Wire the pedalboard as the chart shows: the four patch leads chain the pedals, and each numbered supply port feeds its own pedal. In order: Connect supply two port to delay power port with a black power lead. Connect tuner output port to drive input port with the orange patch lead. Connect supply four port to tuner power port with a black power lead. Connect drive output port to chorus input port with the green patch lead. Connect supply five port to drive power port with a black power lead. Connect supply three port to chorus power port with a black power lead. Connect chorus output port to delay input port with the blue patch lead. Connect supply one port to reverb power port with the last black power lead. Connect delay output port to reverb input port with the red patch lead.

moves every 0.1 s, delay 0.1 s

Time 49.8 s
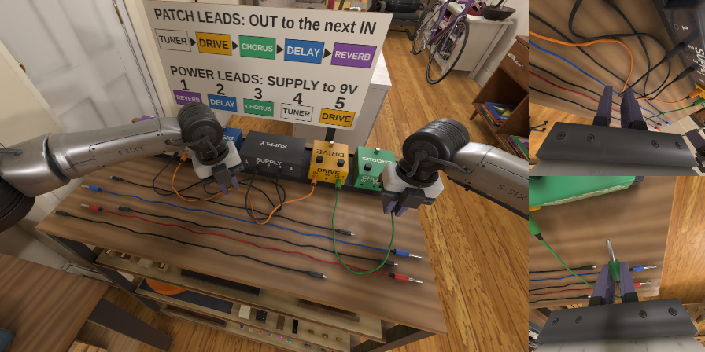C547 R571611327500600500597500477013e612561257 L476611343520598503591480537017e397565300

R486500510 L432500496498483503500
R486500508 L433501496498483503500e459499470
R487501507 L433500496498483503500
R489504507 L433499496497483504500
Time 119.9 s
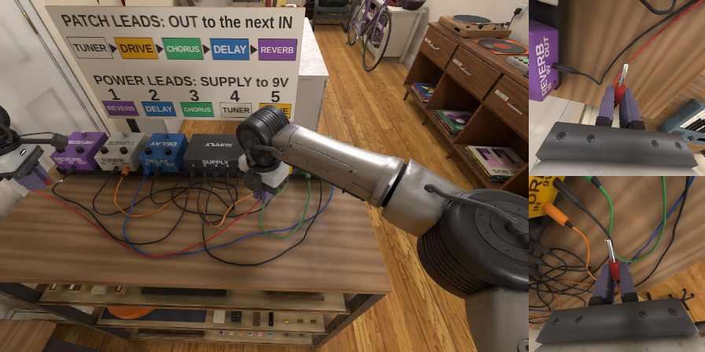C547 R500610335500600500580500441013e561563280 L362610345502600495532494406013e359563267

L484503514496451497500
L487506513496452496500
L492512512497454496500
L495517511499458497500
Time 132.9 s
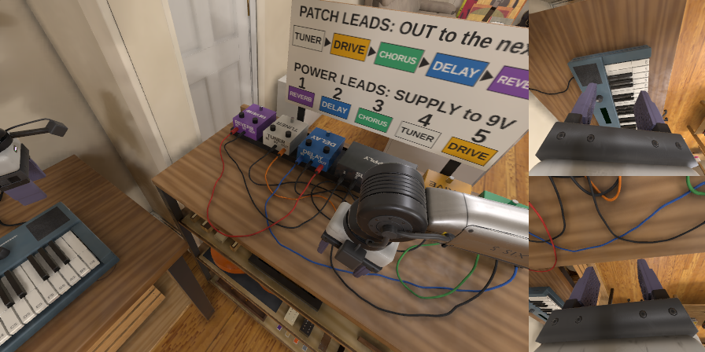C547 R535605293493600506581509442060e612560257 L380597329500600500556500417059e351565254

R498495441495500496500
R498496451496500496500
R499497465497500497500
R499498477
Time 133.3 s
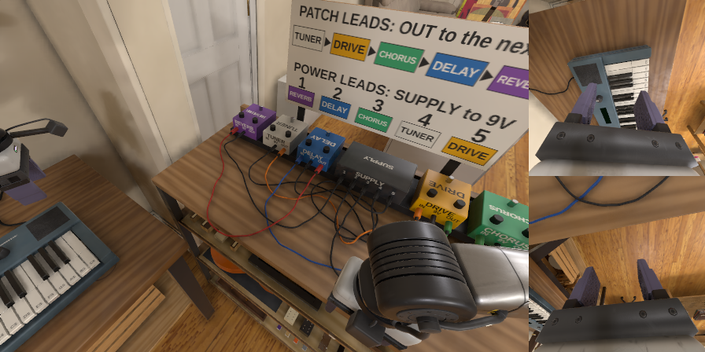C547 R534603270499600502581502442060e615555253 L380597329500600500556500417059e351565254

R499499488
hold
hold
hold
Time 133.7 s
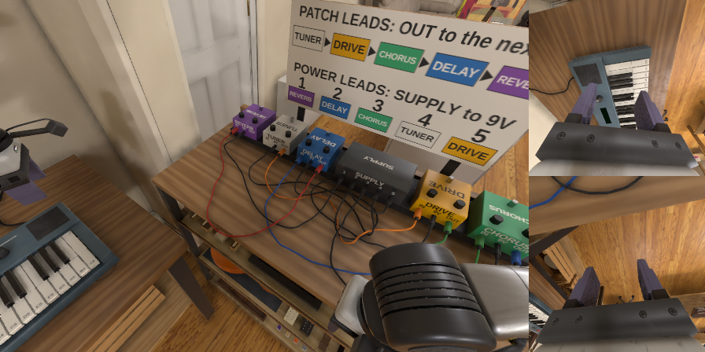C547 R534603266500600501581500442060e615554252 L380597329500600500556500417059e351565254

hold
hold
hold
hold
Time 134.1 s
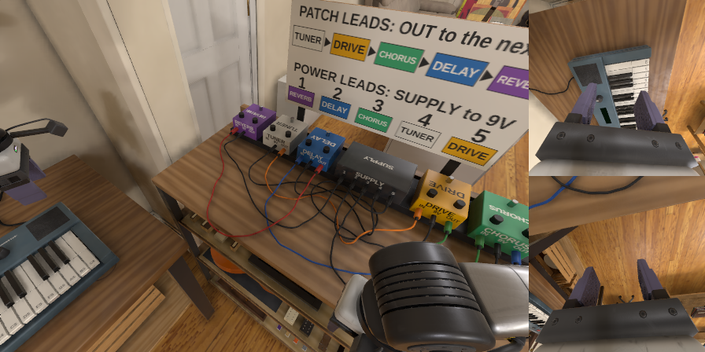C547 R534603266500600500581500442060e615554252 L380597329500600500556500417059e351565254

hold
hold
hold
hold
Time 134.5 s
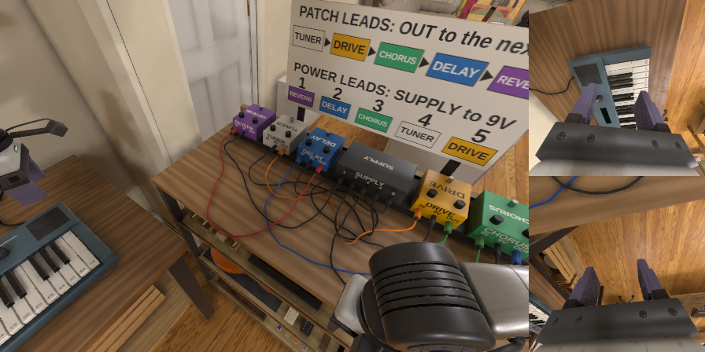C547 R534603266500600500581500442060e615554252 L380597329500600500556500417059e351565254

done
